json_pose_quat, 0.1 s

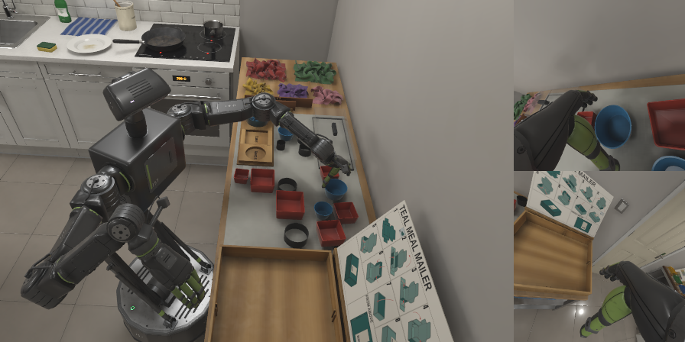R 435 -374 308, 0 0 -100, 100 0 0, 96, tips 15 -12 123, 21 106 124, 4 106 125, -13 107 122, -28 104 102. L 642 390 94, 0 -1 -100, -48 -88 0, 96, tips 15 19 119, 21 -113 120, 4 -113 122, -13 -113 118, -28 -111 98. Base. Camera 770 -729 1140, -28 67 -69, 90 43 5
{"right": {"position": [0.435, -0.374, 0.308], "rotation": [0.001, -0.707, -0.707, 0.000], "gripper": 0.096, "thumb": [0.015, -0.012, 0.123], "index": [0.021, 0.106, 0.124], "middle": [0.004, 0.106, 0.125], "ring": [-0.013, 0.107, 0.122], "little": [-0.028, 0.104, 0.102]}, "left": {"position": [0.642, 0.390, 0.094], "rotation": [0.003, 0.969, -0.247, 0.003], "gripper": 0.096, "thumb": [0.015, 0.019, 0.119], "index": [0.021, -0.113, 0.120], "middle": [0.004, -0.113, 0.122], "ring": [-0.013, -0.113, 0.118], "little": [-0.028, -0.111, 0.098]}, "base": [0.000, 0.000, 0.000]}

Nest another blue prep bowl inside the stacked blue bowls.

{"left": {"position": [0.649, 0.385, 0.092], "rotation": [0.002, 0.968, -0.251, 0.007], "thumb": [0.015, 0.020, 0.119], "middle": [0.004, -0.114, 0.122], "little": [-0.028, -0.110, 0.098]}}
